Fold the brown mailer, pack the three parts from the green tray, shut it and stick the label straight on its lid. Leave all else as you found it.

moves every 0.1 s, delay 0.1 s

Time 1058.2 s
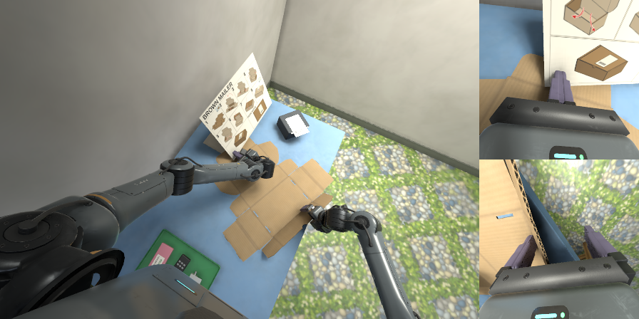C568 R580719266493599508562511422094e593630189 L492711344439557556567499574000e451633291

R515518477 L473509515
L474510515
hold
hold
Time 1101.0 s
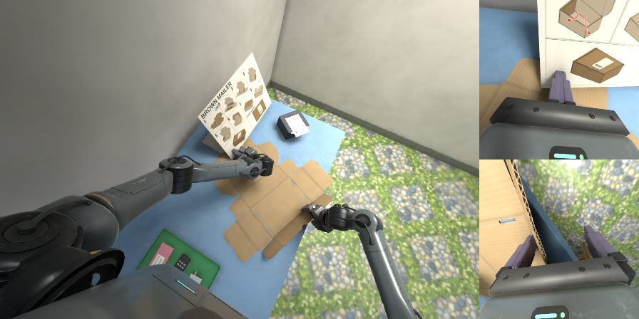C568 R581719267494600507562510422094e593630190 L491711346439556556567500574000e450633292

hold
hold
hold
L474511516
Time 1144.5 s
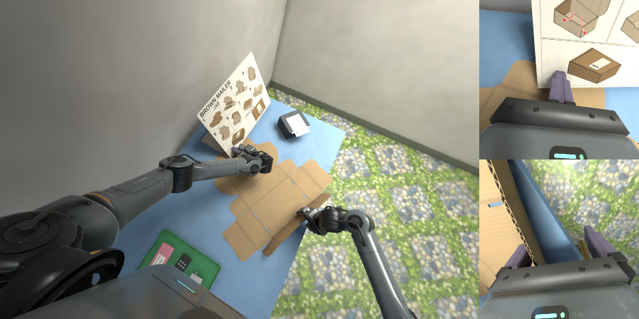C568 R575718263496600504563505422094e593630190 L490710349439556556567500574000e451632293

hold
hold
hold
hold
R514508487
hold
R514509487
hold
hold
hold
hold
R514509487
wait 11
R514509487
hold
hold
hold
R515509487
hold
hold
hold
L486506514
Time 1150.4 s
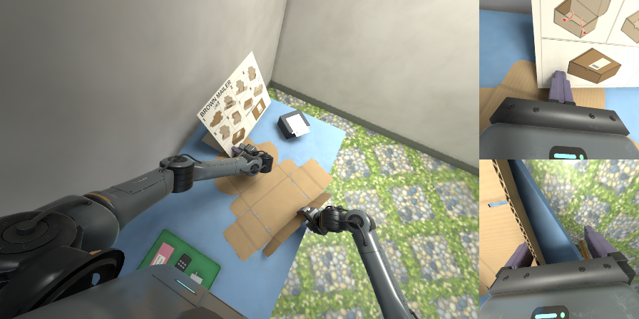C568 R575718264496600504563506423094e593630190 L490710349439556556567500574000e451632293

hold
hold
hold
hold
hold
hold
hold
hold
hold
L486506513
hold
hold
R515509487
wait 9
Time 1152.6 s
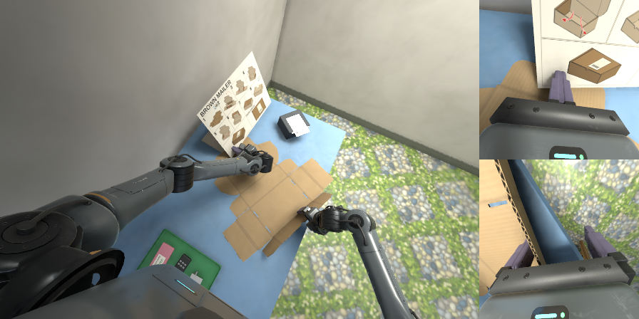C568 R575718264496600504563506423094e593630190 L490710350439556556567500574000e451632293

hold
L486506513
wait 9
L485506513
hold
hold
hold
hold
hold
hold
hold
hold
R514510487
L485506514
hold
hold
hold
hold
hold
hold
hold
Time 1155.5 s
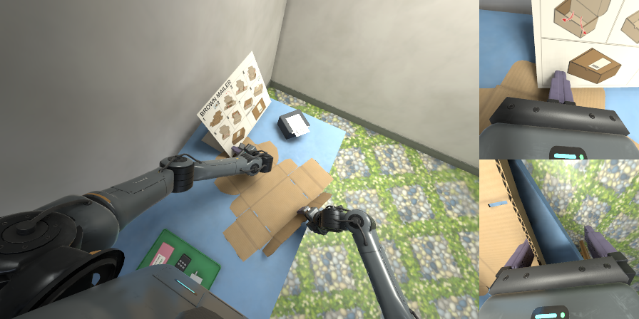C568 R575718264496600504563506423094e593630190 L490710350439556556567500574000e451632293

hold
hold
hold
hold
hold
L486506514
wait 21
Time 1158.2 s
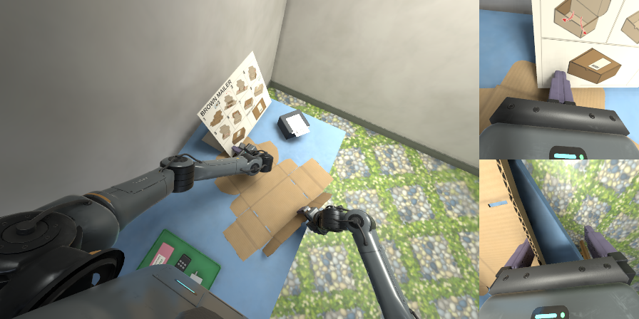C568 R575718264496600504563506423094e593630190 L491710350439556556567499574000e452632293

hold
hold
hold
hold
L486506513
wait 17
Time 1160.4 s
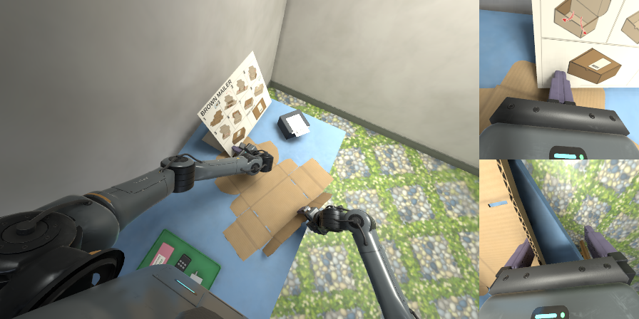C568 R575718264496600504563506422094e593630190 L491710350439556556567499574000e452632293

hold
hold
hold
hold
hold
hold
hold
hold
hold
hold
hold
L485506513
hold
hold
hold
hold
R514510485
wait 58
R514509485
hold
hold
hold
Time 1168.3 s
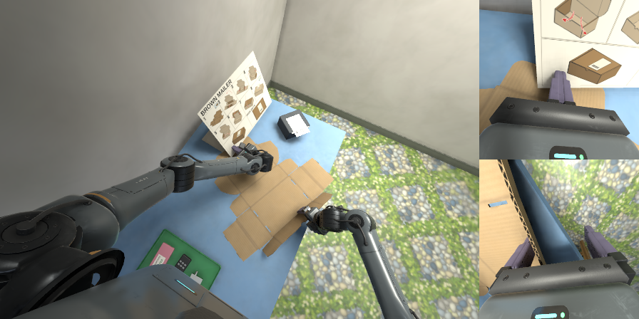C568 R575718264496600504563506422094e593630190 L491710351439556556567499574000e452632293

hold
hold
hold
hold
hold
hold
hold
hold
hold
hold
L484506512
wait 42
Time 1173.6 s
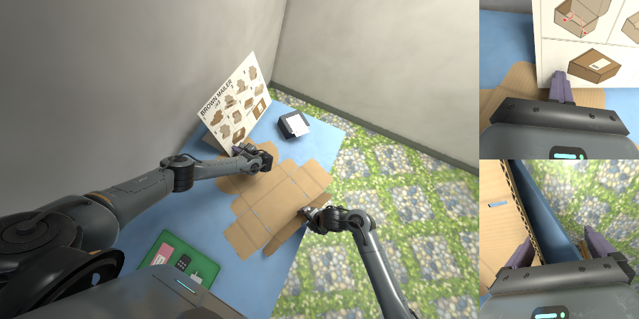C568 R575718264496600504563506422094e593630190 L491710351439556556567499574000e452632293

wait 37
L484507511
hold
R513510485
hold
hold
hold
hold
hold
hold
hold
hold
hold
hold
hold
hold
hold
hold
hold
hold
hold
hold
L484507511
hold
hold
hold
hold
hold
hold
hold
R513510485
hold
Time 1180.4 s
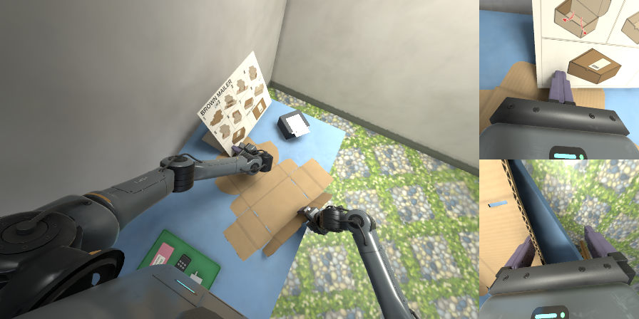C568 R576718264496600505563506422094e593630190 L490710351439556556567499574000e452632293

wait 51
L484507511
hold
hold
hold
hold
hold
hold
hold
hold
L483507511
hold
hold
hold
hold
hold
hold
hold
hold
hold
hold
hold
hold
hold
hold
hold
hold
hold
hold
hold
R513510484
hold
hold
hold
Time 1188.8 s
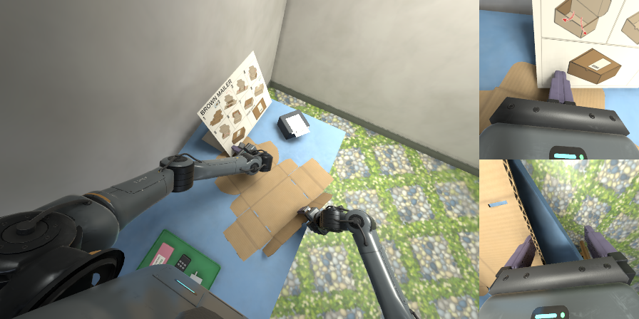C568 R576718264496600505563506422094e593630190 L490710351439556556567499574000e451632293

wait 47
L483507511
hold
R513510484
hold
L482507512
R514511484
hold
R514511483 L481507512
hold
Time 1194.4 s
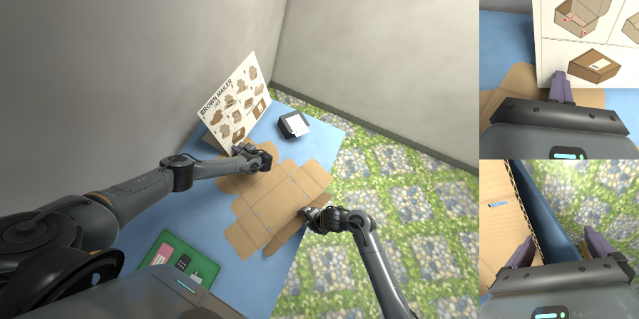C568 R576718264496600505563507422094e593630190 L490710351439556556568499574000e451632293

hold
hold
L481507513
hold
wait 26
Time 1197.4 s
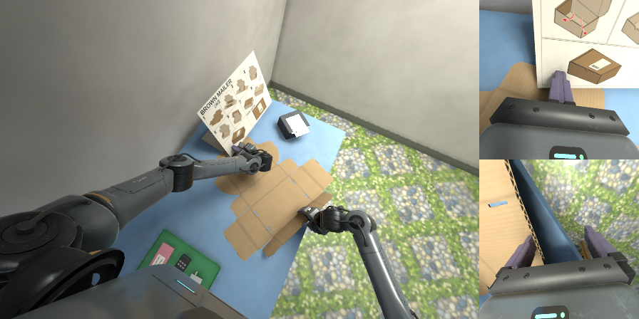C568 R576718264496600505563507423094e593630190 L490710351439556556568499574000e451632293

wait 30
L481507512
hold
hold
hold
hold
hold
hold
hold
hold
hold
hold
hold
hold
hold
hold
L480508512
R514511482
hold
hold
L480508513
hold
hold
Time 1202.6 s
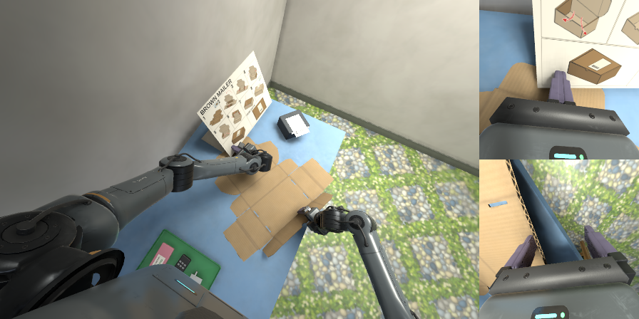C568 R576718264495600505563507422094e593630189 L490710351439556556568499574000e451632293

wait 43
L480508512
hold
hold
hold
hold
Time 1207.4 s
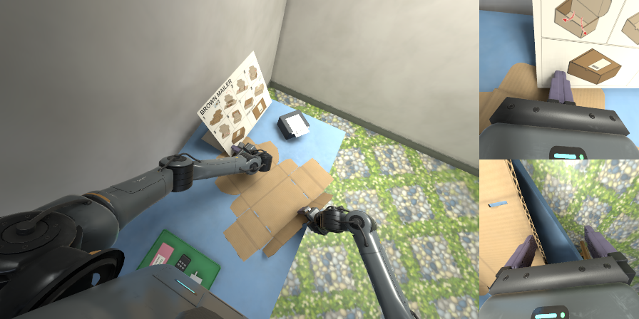C568 R576718264496600505563507422094e593630189 L490710351440556556568499574000e451632293

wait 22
R514512482 L480508512
hold
hold
hold
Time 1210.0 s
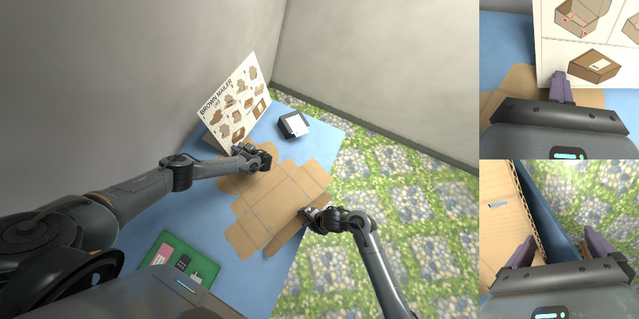C568 R576718264495600505563507423094e593630189 L490710351440556556568499574000e451632293

hold
hold
hold
hold
L479508512
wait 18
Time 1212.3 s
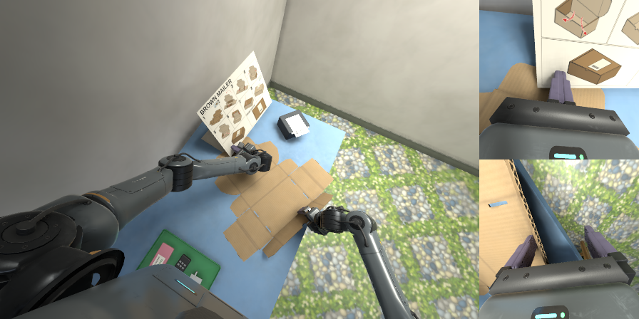C568 R576718264495600505563507423094e593630189 L490710351440556556568499574000e450632293

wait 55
R514513481
hold
L480508512
hold
hold
hold
L479508512
hold
hold
hold
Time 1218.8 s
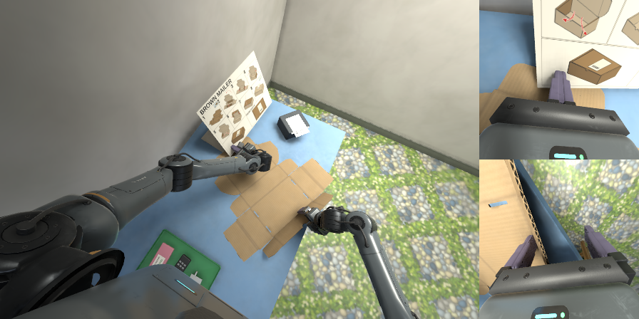C568 R576718264495600506563508423094e593630189 L490710352440556556568499574000e450632293

L479508513
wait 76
R514513481 L479508512
hold
hold
hold
hold
hold
hold
hold
hold
hold
hold
hold
hold
hold
hold
hold
hold
hold
hold
hold
hold
hold
hold
hold
hold
hold
hold
hold
hold
hold
hold
hold
hold
hold
hold
hold
hold
hold
hold
hold
hold
hold
hold
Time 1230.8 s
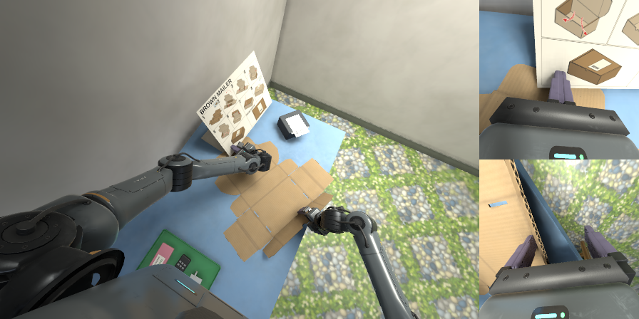C568 R576718264495600506563508423094e593630189 L489710352440556556568499574000e450632293

hold
hold
hold
hold
hold
hold
hold
hold
hold
hold
hold
hold
hold
hold
hold
hold
hold
hold
hold
hold
hold
hold
hold
hold
hold
hold
hold
hold
hold
hold
R514513480
hold
hold
L479508512
hold
hold
hold
hold
hold
hold
hold
hold
hold
hold
hold
hold
hold
hold
hold
L479508512
hold
hold
hold
hold
hold
hold
hold
hold
hold
hold
hold
hold
hold
hold
hold
hold
hold
hold
hold
hold
L479508512
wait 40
L479508512
hold
hold
hold
hold
hold
hold
R514513480
hold
hold
hold
hold
hold
hold
L478508512
hold
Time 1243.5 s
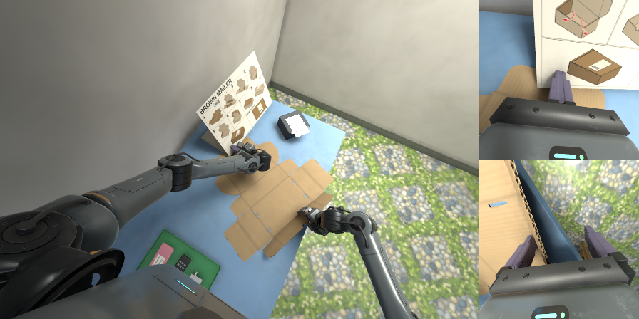C568 R576718264495600506563508423094e593630189 L489710352440556556568499574000e450632294

hold
hold
hold
hold
hold
hold
hold
hold
hold
hold
hold
hold
hold
hold
hold
hold
hold
hold
hold
hold
hold
hold
hold
hold
hold
L479508512
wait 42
R514513480 L479508512
hold
hold
hold
hold
hold
hold
hold
hold
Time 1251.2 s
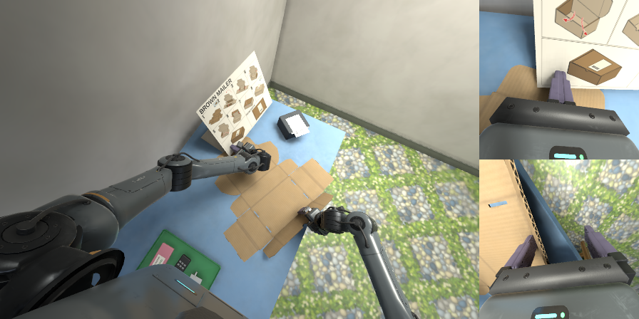C568 R576718264495600506563508423094e593630189 L489710352440556556568499574000e450632294

hold
hold
hold
hold
hold
hold
hold
hold
hold
hold
hold
hold
hold
hold
hold
L479508512
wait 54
L479508512
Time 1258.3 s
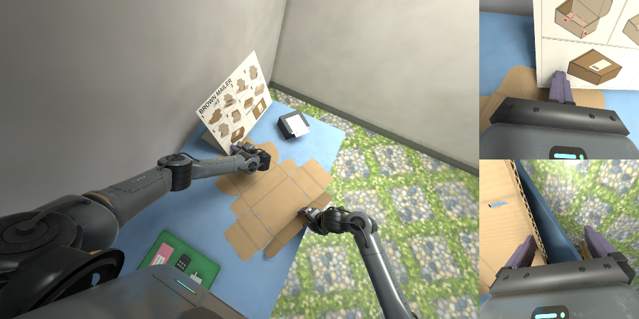C568 R576718264495600506563508423094e593630189 L489710352440556556568499574000e450632294

hold
hold
hold
hold
hold
hold
hold
hold
R514513479
hold
hold
hold
hold
hold
hold
hold
hold
hold
hold
L479508512
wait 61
L479508512
hold
hold
hold
hold
hold
hold
hold
hold
hold
hold
L478508512
hold
hold
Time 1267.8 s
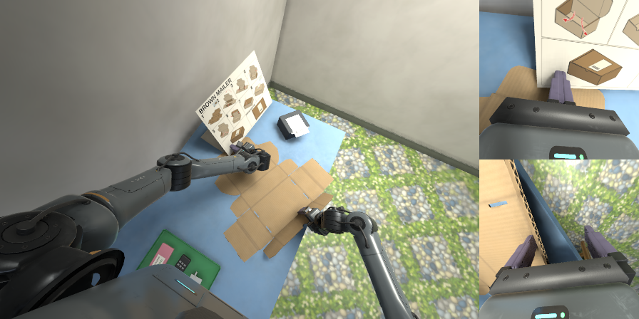C568 R576718264495600506563508423094e593630189 L488710353440557556568499574000e449632294

hold
hold
hold
hold
hold
hold
hold
hold
hold
hold
hold
hold
hold
hold
hold
hold
hold
hold
hold
hold
hold
hold
hold
hold
hold
hold
hold
hold
hold
R514514480
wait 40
R514514479
hold
hold
hold
hold
hold
hold
R515513479
hold
hold
hold
L478508512
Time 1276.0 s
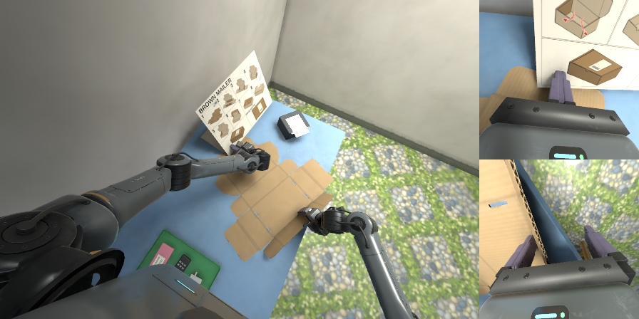C568 R576718264495600506563508423094e593630188 L488710353440557556568499573000e449632294

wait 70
R515514479
hold
hold
hold
hold
hold
hold
hold
hold
hold
hold
hold
hold
hold
hold
hold
hold
hold
hold
hold
hold
hold
hold
hold
hold
hold
hold
hold
hold
hold
hold
hold
hold
hold
hold
hold
hold
hold
hold
hold
hold
hold
hold
hold
hold
hold
hold
hold
hold
hold
hold
hold
hold
hold
hold
hold
hold
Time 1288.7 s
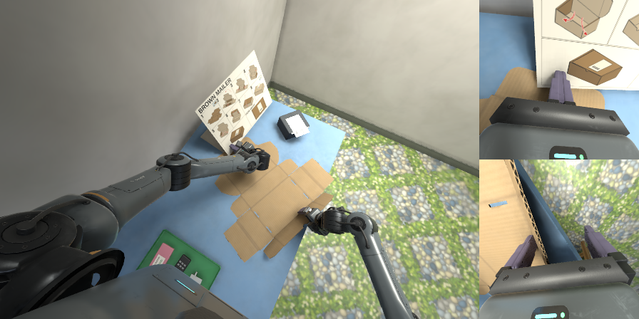C568 R576718264495600506563508423094e593630188 L488710353440556556568499574000e449632294

hold
hold
hold
hold
hold
hold
hold
hold
hold
hold
hold
hold
hold
hold
hold
hold
hold
hold
hold
hold
hold
hold
hold
hold
L479508511
hold
L479508512
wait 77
L479508511
hold
hold
hold
hold
hold
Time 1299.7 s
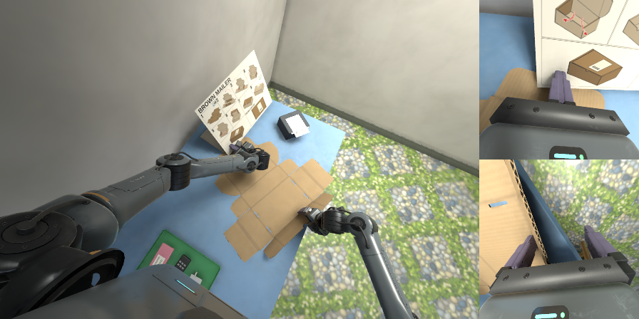C568 R576718264495600506563508423094e593630188 L488710353440556556568499574000e448632294

L479508512
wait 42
L479508511
hold
hold
hold
hold
hold
hold
hold
hold
hold
hold
hold
hold
hold
hold
hold
hold
hold
hold
hold
hold
hold
hold
hold
hold
hold
hold
hold
hold
hold
L479508511
hold
hold
hold
hold
hold
L478509512
hold
hold
hold
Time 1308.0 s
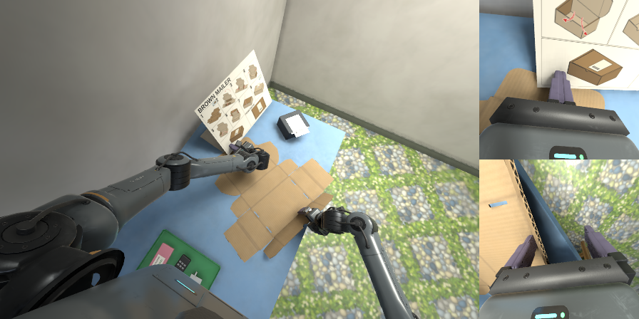C568 R576718264495600506563508423094e593630188 L487710353440556556568499574000e448632294

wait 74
L479508511
hold
hold
hold
hold
hold
hold
hold
hold
hold
hold
hold
hold
hold
hold
hold
hold
hold
hold
hold
hold
hold
hold
L479508511
hold
hold
hold
hold
hold
hold
hold
hold
hold
hold
hold
hold
hold
hold
hold
hold
hold
hold
hold
hold
hold
hold
hold
hold
hold
hold
hold
hold
hold
hold
hold
hold
hold
hold
hold
hold
hold
hold
hold
hold
hold
hold
hold
hold
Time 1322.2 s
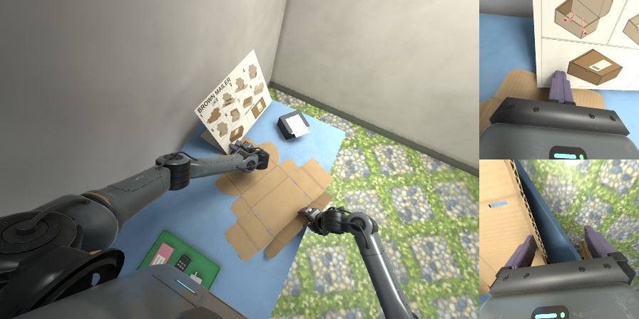C568 R577718264495600506563508423094e593630188 L487710354440556556568499574000e448632294

hold
hold
hold
hold
hold
hold
hold
hold
L479508511
hold
hold
R515514478
hold
hold
hold
hold
L478508512
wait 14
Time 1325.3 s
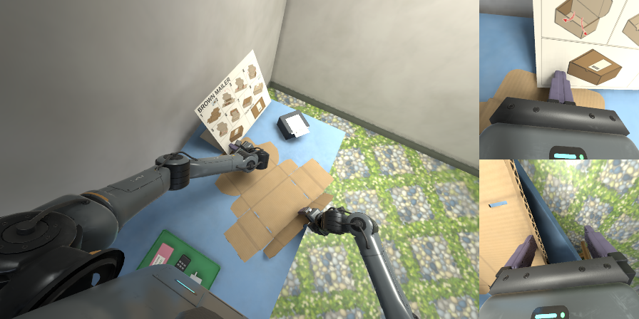C568 R577719262495600507563508422094e594630186 L488711353440557557568499573000e449632293

hold
hold
hold
hold
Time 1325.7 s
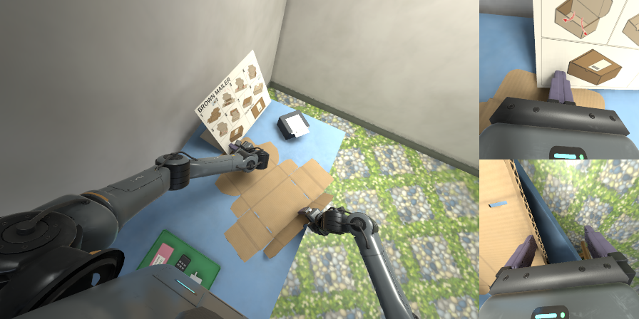C568 R577719262495600507563508422094e594630186 L488711353440557557568499573000e449632293

L478508511
hold
hold
hold
hold
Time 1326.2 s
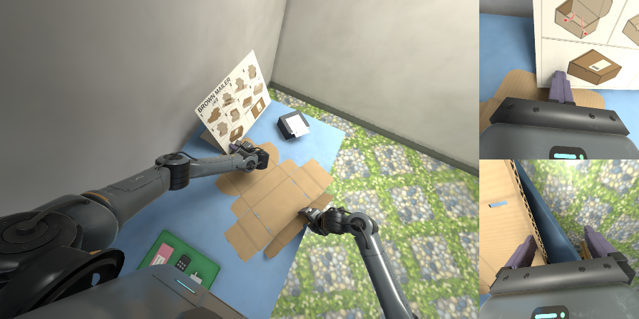C568 R577719262495600507563508422094e594630186 L488711353440557557568499573000e449632293

hold
hold
hold
hold
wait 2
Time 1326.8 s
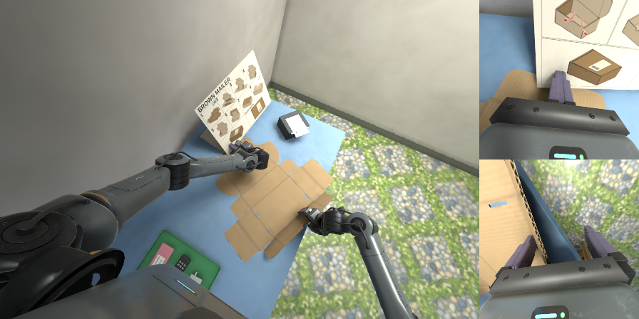C568 R577719262495600507563508422094e594630186 L488711353440557557568499573000e449632293

hold
hold
hold
hold
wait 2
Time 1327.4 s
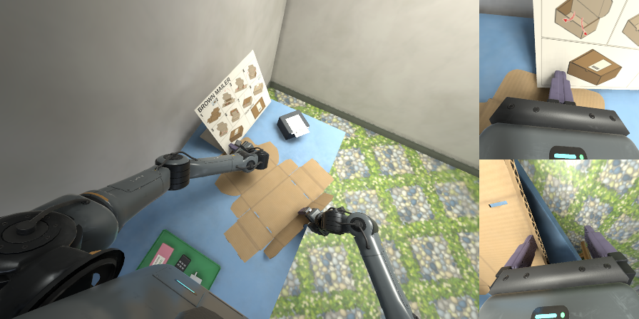C568 R577719262495600507563508422094e594630186 L488711353440557557568499573000e449632293

hold
hold
hold
hold
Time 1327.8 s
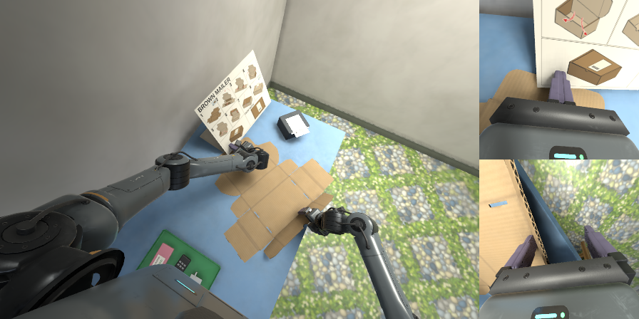C568 R577719262495600507563508422094e594630186 L488711353440557557568499573000e449632293

hold
hold
hold
hold
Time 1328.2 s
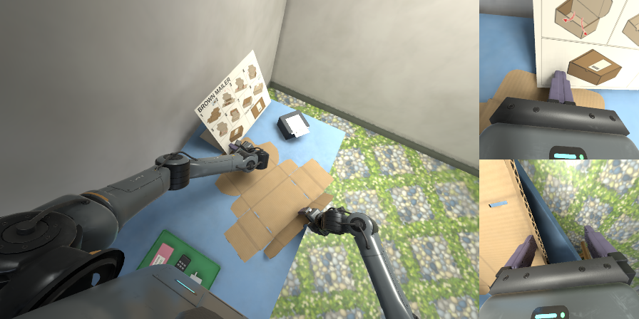C568 R577719262495600507563508422094e594630186 L488711353440557557568499573000e449632293

hold
hold
hold
hold
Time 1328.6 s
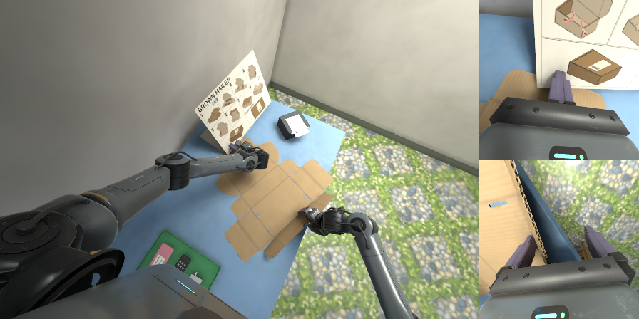C568 R577719262495600507563508422094e594630186 L488711353440557557568499573000e449632293

hold
hold
hold
hold
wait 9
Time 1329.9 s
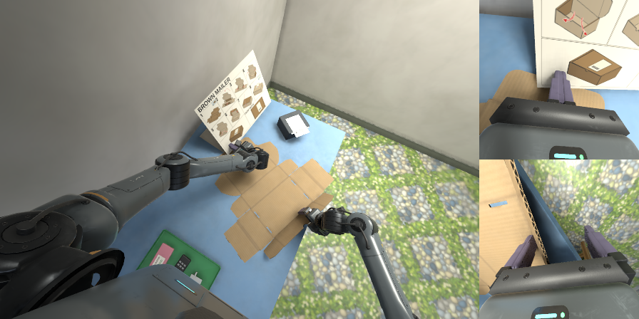C568 R577719262495600507563508422094e594630186 L488711353440557557568499573000e449632293

hold
hold
hold
hold
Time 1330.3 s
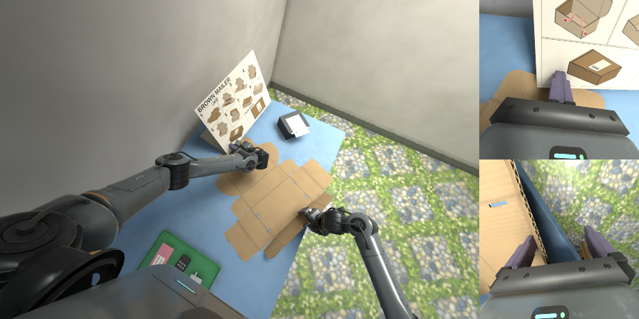C568 R577719262495600507563508422094e594630186 L488711353440557557568499573000e449632293

hold
hold
hold
hold
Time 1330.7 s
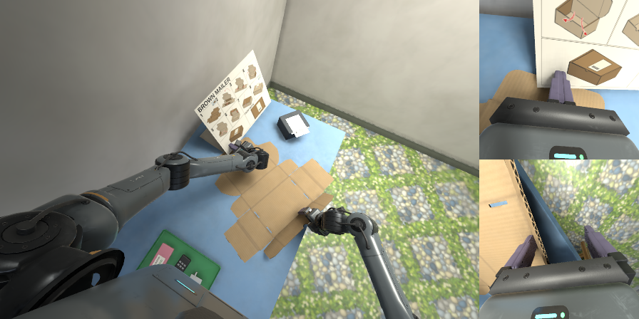C568 R577719262495600507563508422094e594630186 L488711353440557557568499573000e449632293

hold
hold
hold
hold
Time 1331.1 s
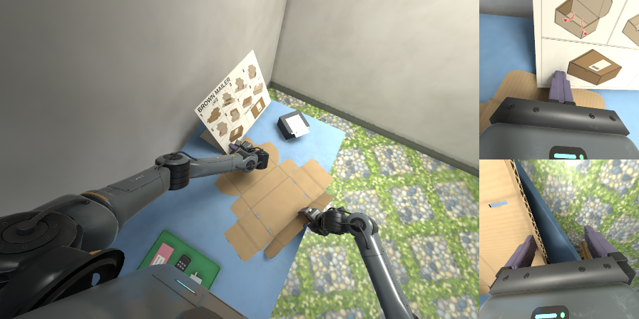C568 R577719262495600507563508422094e594630186 L488711353440557557568499573000e449632293

hold
hold
hold
hold
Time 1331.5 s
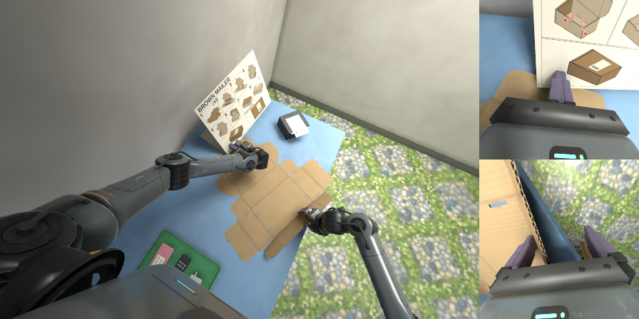C568 R577719262495600507563508422094e594630186 L488711353440557557568499573000e449632293

hold
L479508511
hold
L478508511
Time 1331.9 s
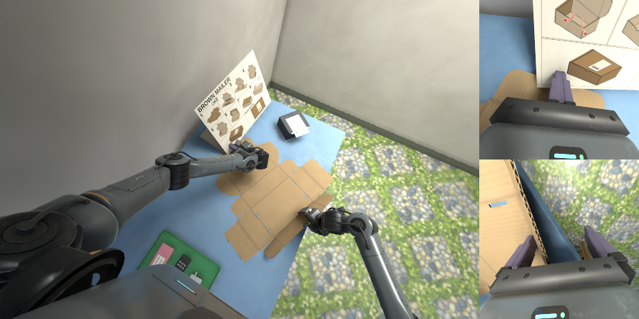C568 R577719262495600507563508422094e594630186 L488711353440556557568499573000e449632293

hold
hold
hold
hold
hold
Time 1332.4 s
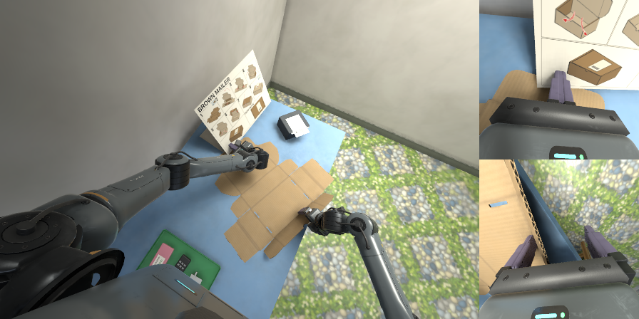C568 R577719262495600507563508422094e594630186 L488711353440557557568499573000e448632293

hold
hold
hold
hold
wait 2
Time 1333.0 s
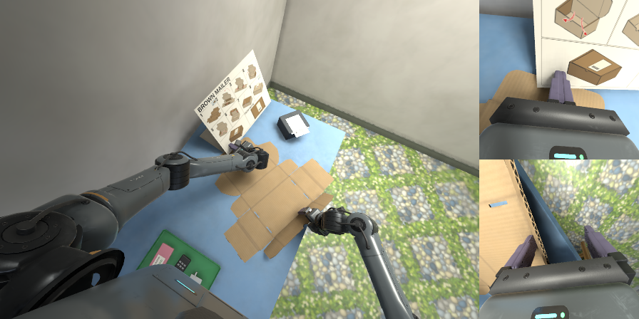C568 R577719262495600507563508422094e594630186 L488711353440557557568499573000e448632293

hold
hold
hold
hold
